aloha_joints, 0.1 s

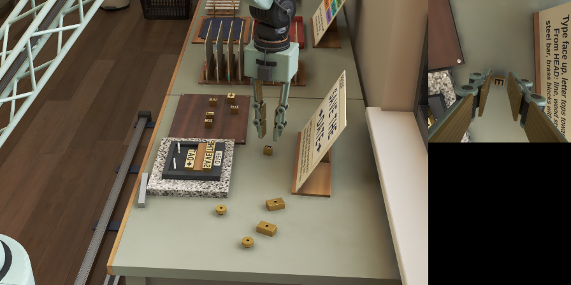R joints 40 43 92 0 45 -27, 671 -543 62, 0 0 -100, -24 -97 0, 29. Torso joints 54. Base. Camera -830 -664 923, 84 15 -51, 17 -99 -2
[0.703, 0.748, 1.606, -0.002, 0.787, -0.463, 0.17, 0.054, 0.000, 0.000, 0.000]

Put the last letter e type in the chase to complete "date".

[0.714, 0.741, 1.662, -0.002, 0.739, -0.465, 0.17, 0.054, 0.000, 0.000, 0.000]
